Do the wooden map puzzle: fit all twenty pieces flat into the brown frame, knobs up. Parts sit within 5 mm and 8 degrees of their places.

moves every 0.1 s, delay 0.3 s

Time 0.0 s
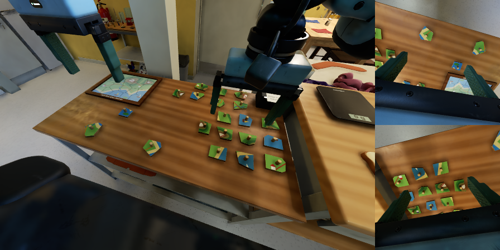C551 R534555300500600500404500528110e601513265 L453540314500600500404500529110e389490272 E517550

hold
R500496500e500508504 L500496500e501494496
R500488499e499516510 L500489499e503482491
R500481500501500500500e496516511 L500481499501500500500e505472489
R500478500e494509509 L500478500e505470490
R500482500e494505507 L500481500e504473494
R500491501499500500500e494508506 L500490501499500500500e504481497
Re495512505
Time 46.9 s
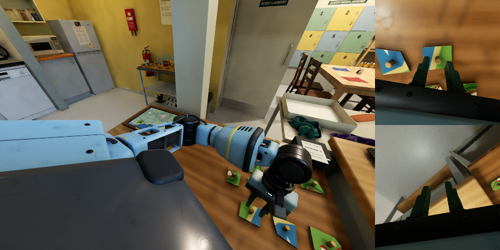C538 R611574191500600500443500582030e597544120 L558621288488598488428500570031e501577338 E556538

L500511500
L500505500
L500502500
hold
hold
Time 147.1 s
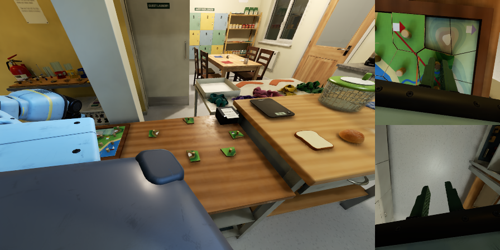C538 R612574191500600500443500582030e597544120 L351624375466594501502500600012e381541305 E556538

hold
L500501501500500500510
L500500501500500500519
L500500500
hold
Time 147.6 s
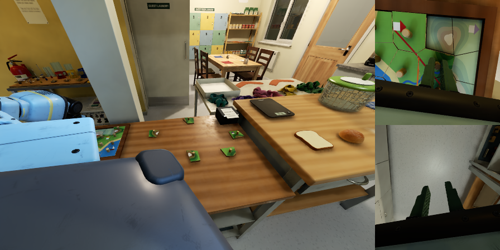C538 R612574191500600500443500582030e597544120 L351625375466594501502500600017e381541305 E556538

hold
L500499500
L500492500
L503485500
L519483497
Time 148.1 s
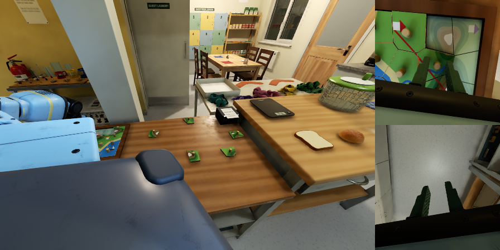C538 R612574191500600500443500582030e597544120 L351625375466594501502500600031e381541305 E556538

L539485494
L553490492500501500500e499486491
L560496491500502500500e500491496
L563500491500502500500e502493501
L564501490500502500500e504495507
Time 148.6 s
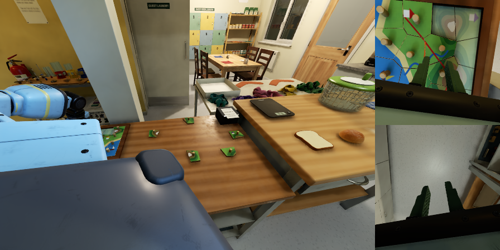C538 R612574191500600500443500582030e597544120 L366617373466594501503500600031e381534301 E556538

L564501490500502499500e505498511
L564500490499502499500e507501516
L564500491499502500500e509505522
L564500491500502500500e511507525
L564500490500502500500e514510529
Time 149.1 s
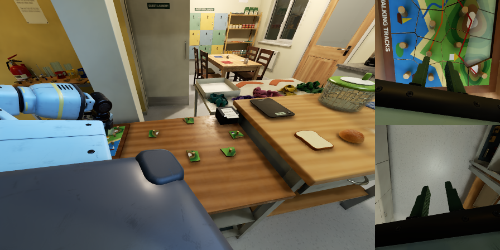C538 R612574191500600500443500582030e597544120 L400617367466594503507499600031e383532306 E556538

L564501489499502500500e519513534
L563501490499502500500e522515536
L563501490500502500500e527518538
L564500491500503499500e533520539
L564500491500503499500e536522538
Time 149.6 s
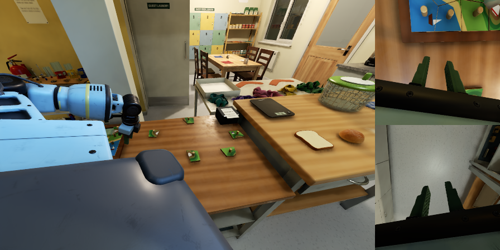C538 R611574191500600500443500582030e597544120 L435617362466594504510500599031e391538322 E556538

L564500490500503500500
L564500490500503500500
L564500490499503500500
L563500490499503500500
L563500490500503500500
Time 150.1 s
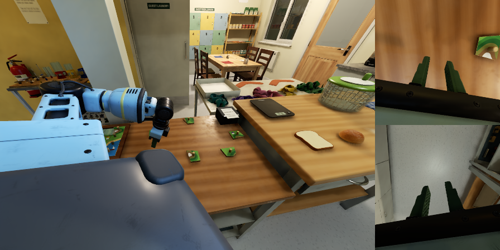C538 R612575191500600500443500582030e597544120 L470617357467594506516499599031e413550343 E556538

L561501490
L554502491500502500500
L544503493500502500500
L529506495500502499500
L516507497
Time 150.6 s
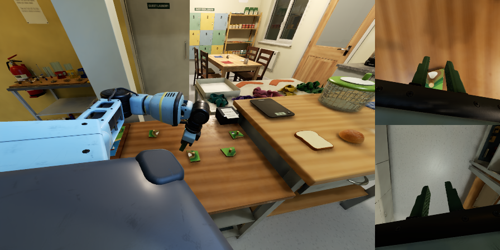C538 R612575191500600500443500582030e597544120 L502618351466594507520500598031e444560354 E556538

L507505499
L502502500
hold
hold
L497506500
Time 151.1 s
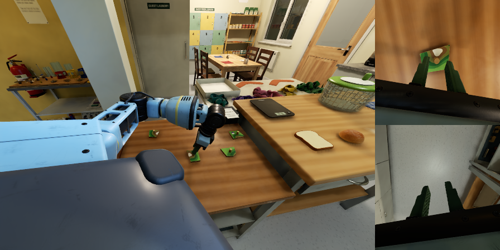C538 R612574191500600500443500582030e597544120 L512620350467594507522500598031e453563355 E556538

L496512500
L497516501
L499516501501500500469e501502500
L499511500
L500505500
L500501500
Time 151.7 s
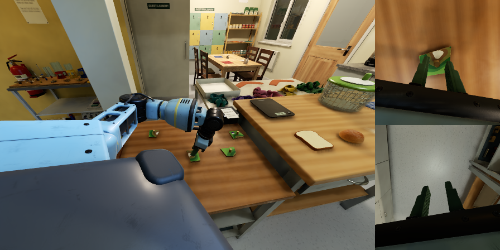C538 R612574191500600500443500582030e597544120 L510625350467594507522500598031e452564355 E556538

hold
hold
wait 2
L500492500499500500500
L498482500499497500500
L490471503499485500500
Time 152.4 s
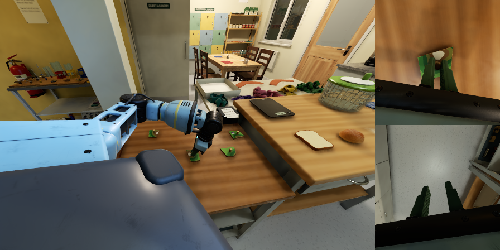C538 R612574191500600500443500582030e597544120 L510627350467594508522499598011e452564355 E556538

L480466506500472500500
L466472511500463500500
L453485515500458500500
L446494517499456500500
L445498517499457500500
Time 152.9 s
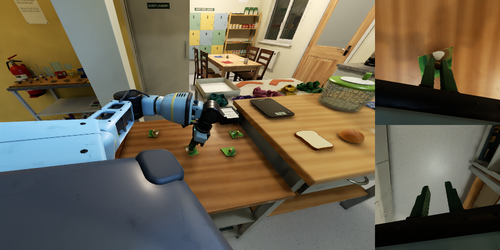C538 R611574191500600500443500582030e597544120 L504614352467594498493500600011e442559354 E556538

L445500516500457501500
L446500515500457501500
L445500514500457500500
L445500514500457500500e458480469
L445500513500457500500e462483467
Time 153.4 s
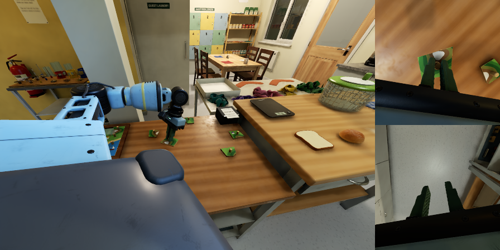C538 R611574191500600500443500582030e597544120 L475612361479594473422500563011e413549343 E556538

L445500513501457500500e466484466
L444500512500457500500e470485466
L444499511500457500500e474488467
L444500510500457500500
L444500509500457500500
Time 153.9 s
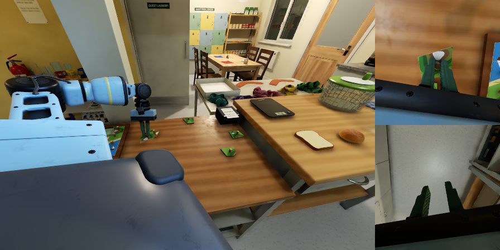C538 R611574191500600500443500582030e597543120 L445612368505594467401500486011e394539326 E556538

L443500508500457500500
L443500508500457501500e486496474
L443500507500457501500e487499474
L443500506500457500500
L442500504500457500500
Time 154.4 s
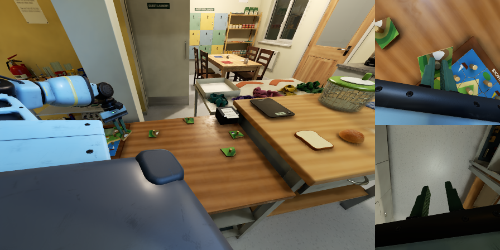C538 R612574191500600500443500582030e597544120 L414612373528594481443500418011e384535310 E556538

L442500504500457500500
L442500503500457500500
L441501502500457501500
L441501501500456501500
L442500500500456500500
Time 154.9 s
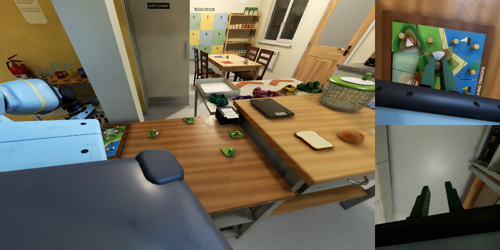C538 R612574191500600500443500582030e597544120 L383612376533594507522500402011e380535299 E556538

L442500499500457500500
L444503498500459500500
L453511498500467501500
L465518498500475501500
L481520499500487501500
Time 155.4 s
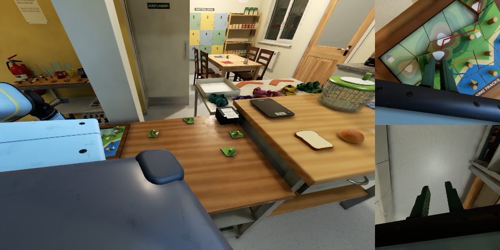C538 R612574191500600500443500582030e597544120 L351612376517594529586500449011e378536296 E556538

L493518500500496500500
L498510500
L500503500
hold
hold
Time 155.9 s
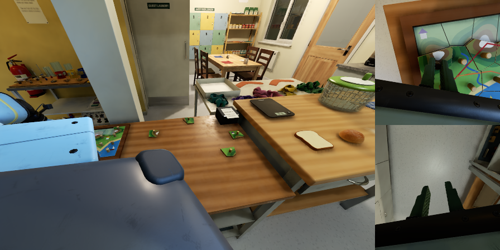C538 R612574191500600500443500582030e597544120 L338621375507594534598500478011e378543299 E556538

hold
L500502500
L500503500500499500500
L500505501
L500505500
L500506499
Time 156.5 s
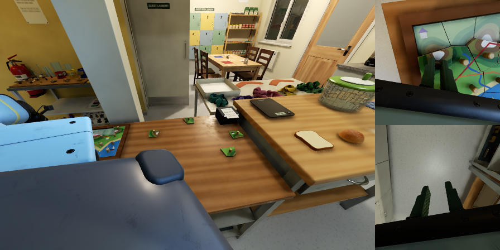C538 R612574191500600500443500582030e597544120 L338622375507594533597500478011e378543299 E556538

L500506498
L500505499
L500505500
hold
hold
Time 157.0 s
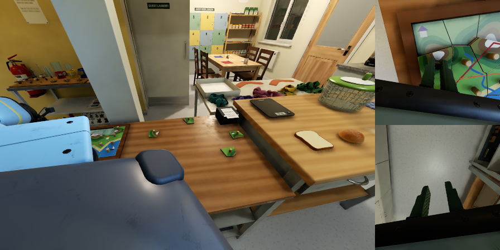C538 R612574191500600500443500582030e597544120 L338625374507594534598500478011e378545299 E556538

hold
L500502500499500500510
L500501500499500500519
hold
hold
hold
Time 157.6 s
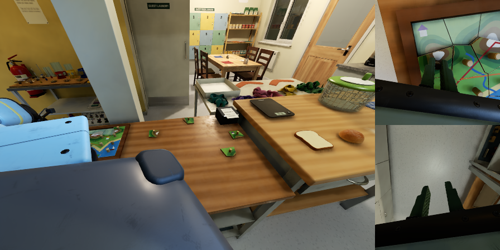C538 R612574191500600500443500582030e597544120 L338625374507594533598500478018e378546300 E556538

L500498500
L501492500
L504485501500501499500
L518482505501504499500
L536483512501508500500
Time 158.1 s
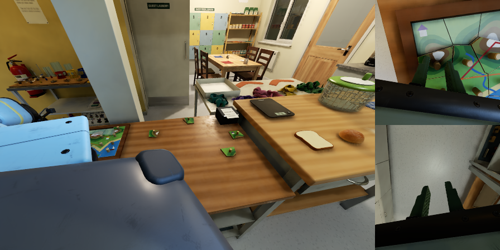C538 R612574191500600500443500582030e597544120 L338624374507594533598500478030e379545299 E556538

L551489516501512500500
L559496518501513499500
L562500519502513499500
L563500520502514499500
L562500519501514499500
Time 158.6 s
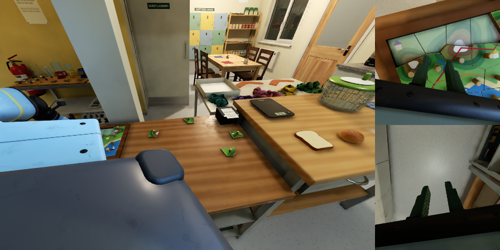C538 R612574191500600500443500582030e597544120 L358617381513594533593500463030e379534298 E556538

L561500519501513499500
L562500519501513499500
L562499519502513499500
L562499519502513499500
L562500519501513499500
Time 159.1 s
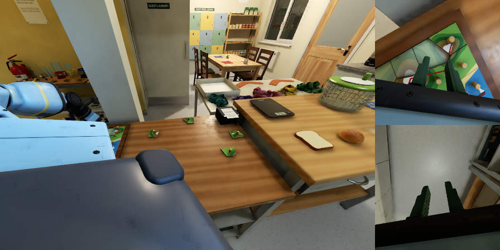C538 R612574191500600500443500582030e597544120 L392617391522593530581500441030e384530306 E556538

L562500519501513498500
L562500519501514498500e514514526
L561499518501514498500
L562499519502514498500
L561500519502514498500
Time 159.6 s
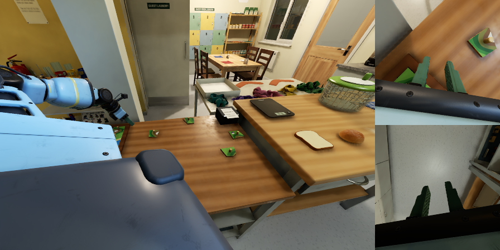C538 R612574191500600500443500582030e597544120 L426617401532591526564500423030e391532320 E556538

L562500519501515498500
L562500518501514498500
L562500518501514498500
L562500518501513498500
L562499518501512498500
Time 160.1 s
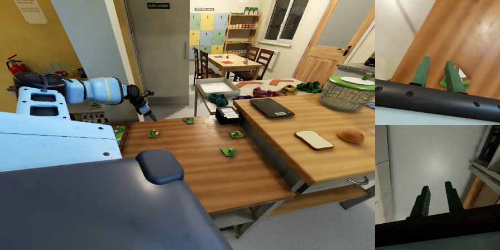C538 R612574191500600500443500582030e597544120 L460617411541589518540499409030e404543336 E556538

L561500518501512498500
L559500518501512498500
L552501515501510498500e553516518
L542503512500507498500
L528505509501504499500
